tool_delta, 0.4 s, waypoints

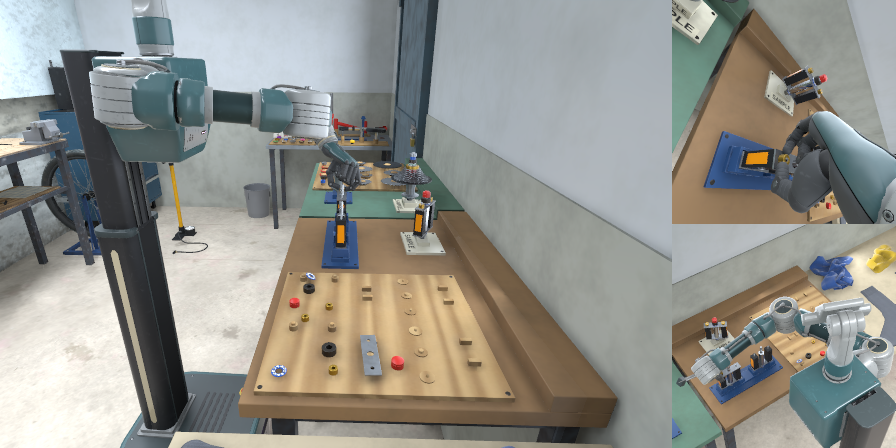R 18 334 1051, -14 94 -32, 92 1 -38, 3, tips 18 33 106, 18 60 108, 7 43 65, -10 41 58, -22 41 53. Base. Camera 440, 0 38 92, 100 -1 0

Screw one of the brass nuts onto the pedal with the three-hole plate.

R501506499464500402503t500498500i500503500m500500499r500500500l500500500 B500500500
